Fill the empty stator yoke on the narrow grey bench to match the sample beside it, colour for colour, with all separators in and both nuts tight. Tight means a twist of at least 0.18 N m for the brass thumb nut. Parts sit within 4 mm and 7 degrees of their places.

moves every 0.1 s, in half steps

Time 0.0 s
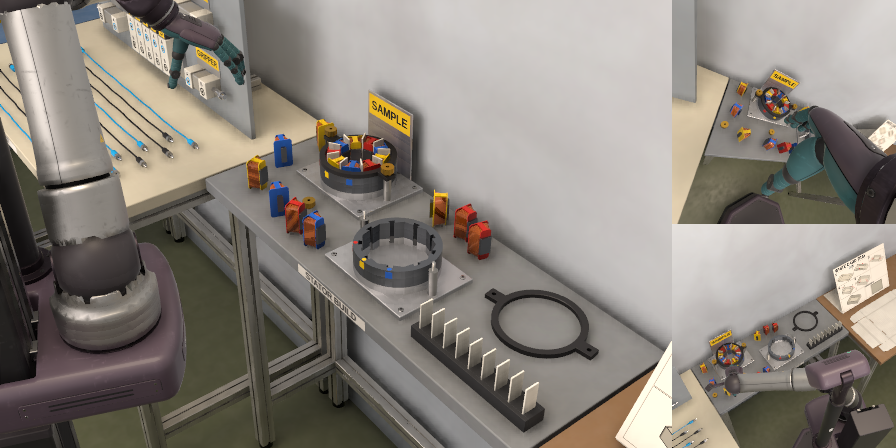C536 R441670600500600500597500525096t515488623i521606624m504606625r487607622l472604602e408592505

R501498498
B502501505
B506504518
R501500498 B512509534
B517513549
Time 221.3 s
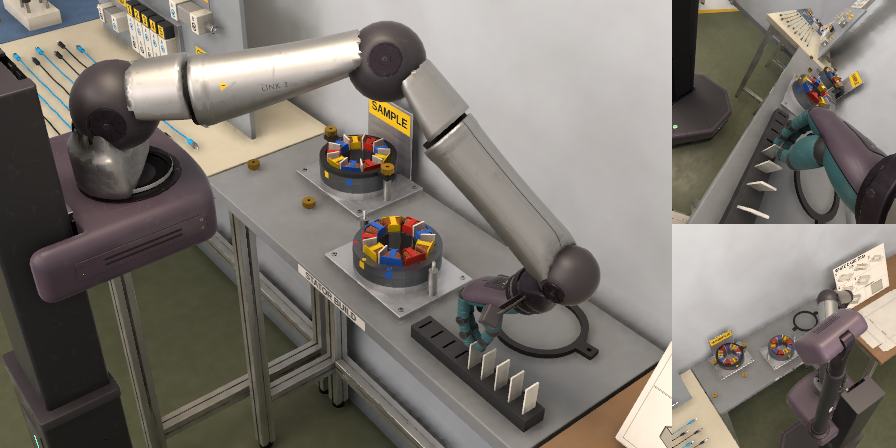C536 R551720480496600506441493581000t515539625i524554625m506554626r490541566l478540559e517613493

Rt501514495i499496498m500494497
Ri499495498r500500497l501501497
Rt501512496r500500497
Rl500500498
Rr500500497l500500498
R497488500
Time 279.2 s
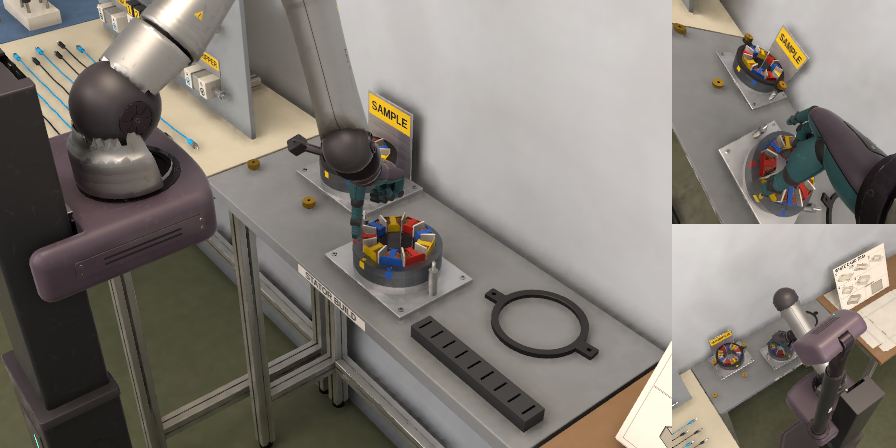C536 R514710551501600506542494591072t515488623i515606624m506544574r490540566l479539559e485577541

R532500486500490500500t500517499
R565502475499480499500i500487495
R597502464499472499500t500508493i501487483
R619504451497466497500t500510486i500489484
R629504446496462499500t501510485i501490489e560556466
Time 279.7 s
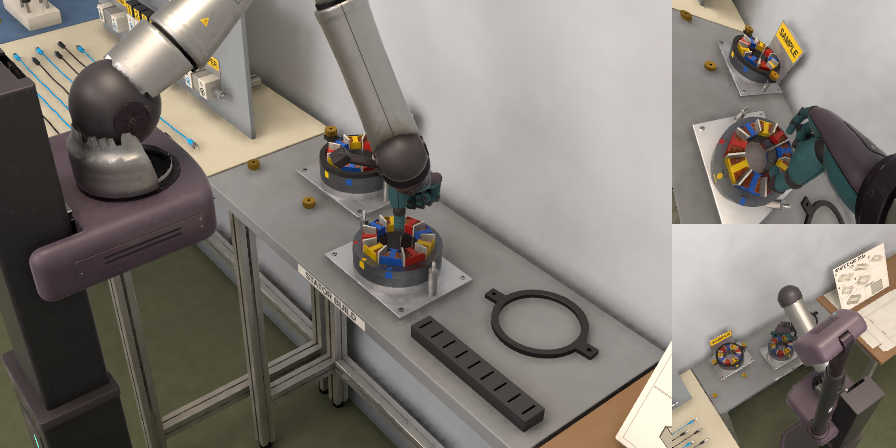C536 R532711544501600505525495597033t516512614i516577609m506544574r490540566l479539559e492582536

R633506445496462499500t501511489i501490497e561570471
R634506446496460499500t501511496i501495500
R634506446496460499500i501495500
R633504448497460500500t500503500i500497500
R633506448497462500500
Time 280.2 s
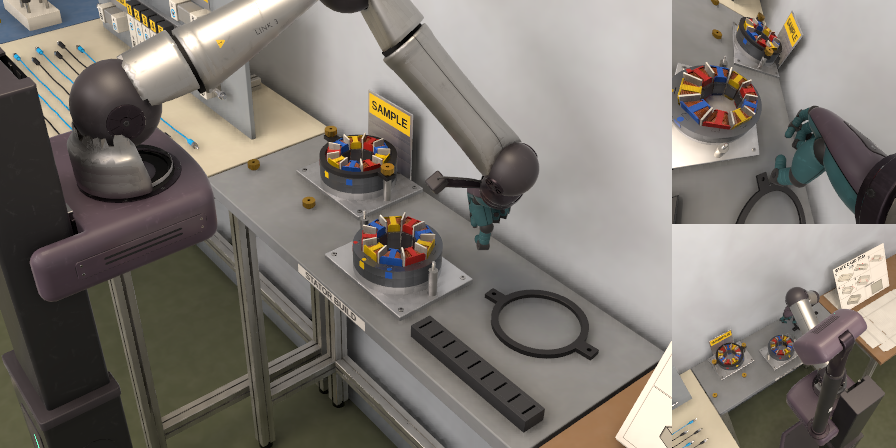C536 R558712534500600502498498600017t517524607i517569608m506544574r490540566l479539559e505599528

R628512451497464500500i500498500
R600536461497470497500t500503499
R568560475499478499500t500500499
R535580488t500502499i500496499m500500499r500500499l500500499
R514584496i500499500m501500500r500500501l500500501
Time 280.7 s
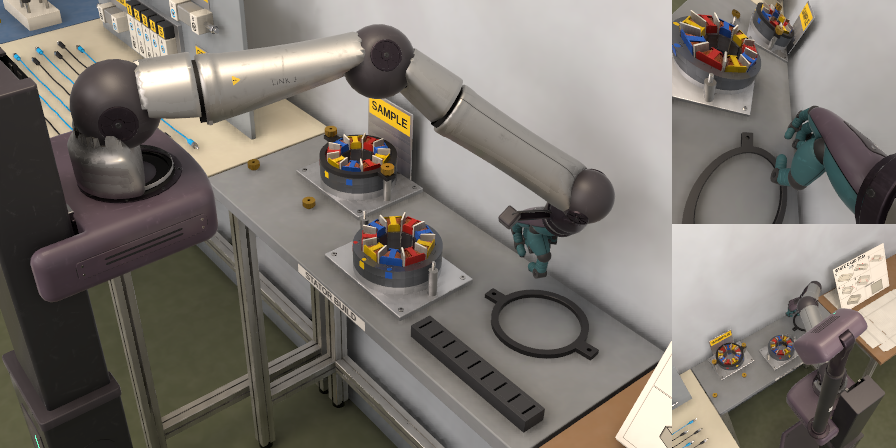C536 R578723526499600500478500597015t517525606i517566607m506543574r490540565l479539559e515624515

R503576500t501503500i501497499m500500499r500500499l500500499
R499558501t501501501i500502501m500500501r500500501l500500501
R497534500
R497516500
Ri500501500
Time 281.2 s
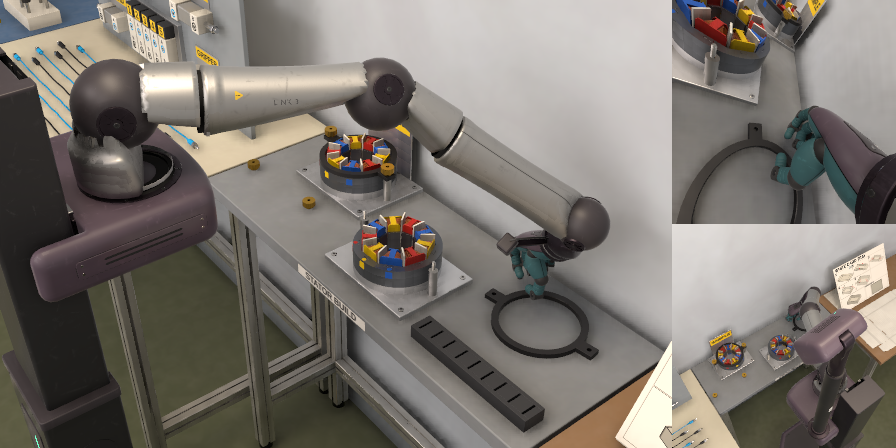C536 R578733526500600500478500597014t518527607i518567608m506543574r490540566l478539560e515634512

hold
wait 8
R497496500
hold
hold
hold
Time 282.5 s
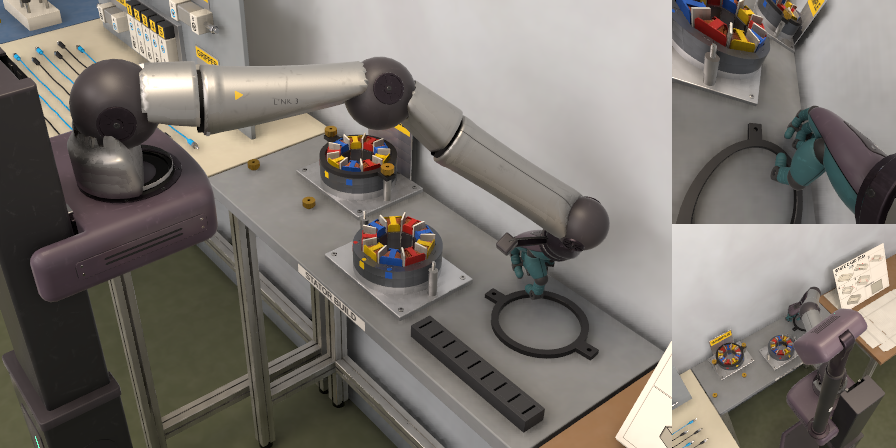C536 R578733526500600500478500597014t518527607i518567608m506543574r490540566l478539560e515634512

R497516500
R497530500
R497540500
R497534500
R497522500
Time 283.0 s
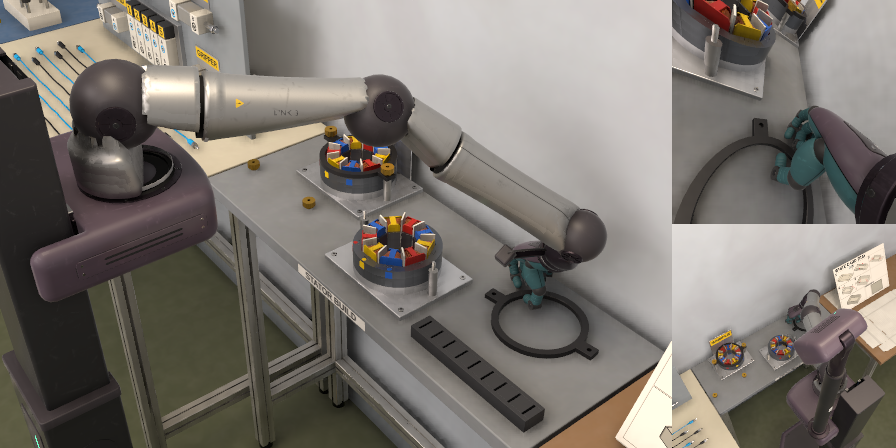C536 R578739526500600500478500597014t518527607i518567608m506543574r490540566l478539560e515640510

hold
hold
Ri499500500
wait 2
Rt500505500i501496501
hold
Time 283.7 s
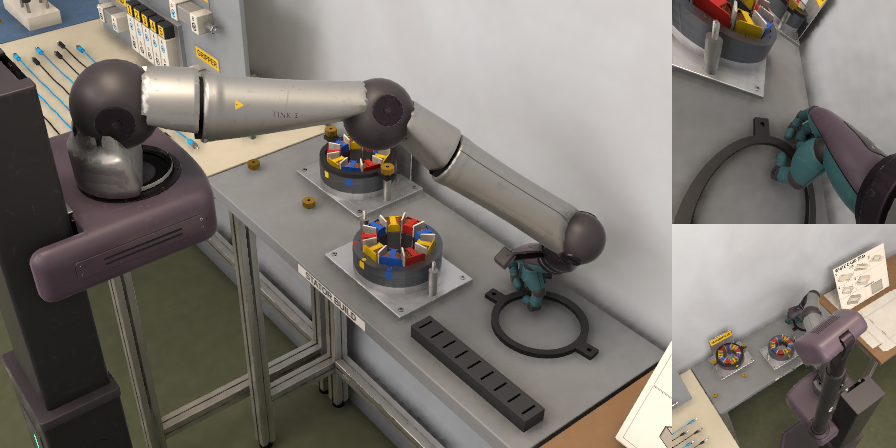C536 R578740526500600500478500597013t518527606i517566607m506543574r490540566l478539560e515641510

Ri501496501
Ri500495500
R497502497t500501500i500495500
Rt500498500i500495500
Rt500496500i501496501
